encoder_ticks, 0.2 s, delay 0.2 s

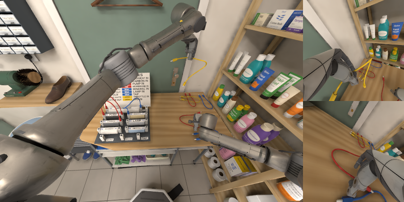R joints 28 56 -60 113 14 -70 82, 590 -292 872, 0 0 -100, 98 -21 0, 26, tips 15 21 122, 17 80 123, 7 47 80, -11 43 71. L joints 95 8 -46 55 65 -76 35, 756 -195 1302, -11 -17 -98, -86 51 0, 0, tips 18 -44 122, 19 -60 123, 7 -48 68, -11 -47 60. Torso joints 830. Base. Head 3 43. Camera 140 2 1533, 72 5 -69, 6 -100 0
2369,2683,1369,3336,2208,1257,2987,26,15,21,122,17,80,123,7,47,80,-11,43,71,3132,2140,1528,2672,2786,1185,2447,0,18,-44,122,19,-60,123,7,-48,68,-11,-47,60,830,0,0,2048,2088,2540

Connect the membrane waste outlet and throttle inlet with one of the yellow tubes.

2412,2702,1420,3420,2260,1150,3044,26,15,21,122,17,80,123,7,47,81,-11,43,71,3087,2145,1496,2754,2685,1177,2623,0,22,-73,107,25,-34,106,7,-48,68,-11,-47,60,831,0,0,2048,2087,2540
